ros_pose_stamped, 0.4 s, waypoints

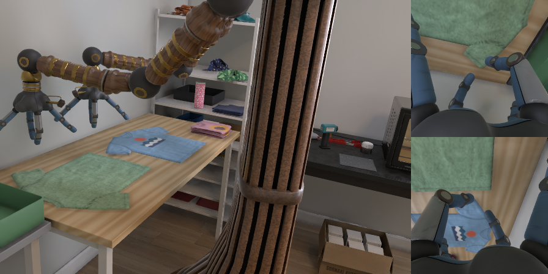R 642 -258 946, 0 0 -100, 48 -88 -1, 40, tips 0 -30 179, 146 0 157, 0 30 179, -146 0 157. L 759 4 945, 0 0 -100, -68 74 0, 40, tips 0 30 179, 143 0 161, 0 -30 179, -146 0 157. Base. Camera 54 1207 1427, 6 -95 -32, -99 -9 9
right_pose: {position: {x: 0.6425, y: -0.2582, z: 0.9457}, orientation: {x: -0.969, y: -0.249, z: 0.000, w: 0.003}}
right_gripper: {position: 0.0397}
right_thumb: {thumb_x: 0.0000, thumb_y: -0.0297, thumb_z: 0.1789}
right_index: {index_x: 0.1464, index_y: 0.0000, index_z: 0.1571}
right_middle: {middle_x: 0.0000, middle_y: 0.0296, middle_z: 0.1790}
right_ring: {ring_x: -0.1459, ring_y: 0.0000, ring_z: 0.1571}
left_pose: {position: {x: 0.7594, y: 0.0038, z: 0.9449}, orientation: {x: 0.363, y: -0.932, z: -0.002, w: 0.001}}
left_gripper: {position: 0.0401}
left_thumb: {thumb_x: 0.0000, thumb_y: 0.0300, thumb_z: 0.1789}
left_index: {index_x: 0.1427, index_y: 0.0000, index_z: 0.1606}
left_middle: {middle_x: 0.0000, middle_y: -0.0297, middle_z: 0.1789}
left_ring: {ring_x: -0.1462, ring_y: 0.0000, ring_z: 0.1572}
base: {forward: 0.0000, left: 0.0000, turn_left: 0.000}

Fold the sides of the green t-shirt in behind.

right_pose: {position: {x: 0.6674, y: -0.2492, z: 0.8333}, orientation: {x: -0.998, y: -0.062, z: 0.001, w: 0.001}}
right_gripper: {position: 0.0395}
right_thumb: {thumb_x: 0.0000, thumb_y: -0.0291, thumb_z: 0.1780}
right_index: {index_x: 0.1471, index_y: 0.0000, index_z: 0.1571}
right_middle: {middle_x: 0.0000, middle_y: 0.0297, middle_z: 0.1793}
right_ring: {ring_x: -0.1456, ring_y: 0.0000, ring_z: 0.1576}
left_pose: {position: {x: 0.7877, y: 0.0120, z: 0.8336}, orientation: {x: 0.363, y: -0.932, z: -0.001, w: 0.001}}
left_gripper: {position: 0.0404}
left_index: {index_x: 0.1470, index_y: 0.0000, index_z: 0.1564}
left_middle: {middle_x: 0.0000, middle_y: -0.0301, middle_z: 0.1792}
left_ring: {ring_x: -0.1468, ring_y: 0.0000, ring_z: 0.1566}
